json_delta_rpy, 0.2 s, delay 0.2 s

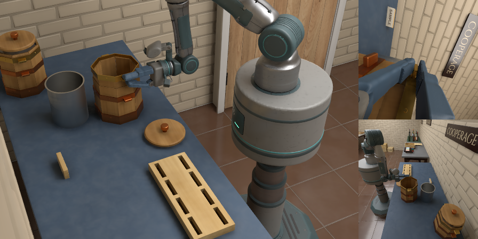R 547 -141 214, 94 33 3, -2 -3 100, 10. Base. Camera 594 1375 1247, -12 -77 -63, -99 16 -1

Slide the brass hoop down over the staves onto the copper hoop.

{"arm": {"position": {"x": 0.3, "y": 0.4, "z": -9.4}, "rotation": {"roll": -0.9, "pitch": 0.3, "yaw": 0.0}, "grip": 0.00}}
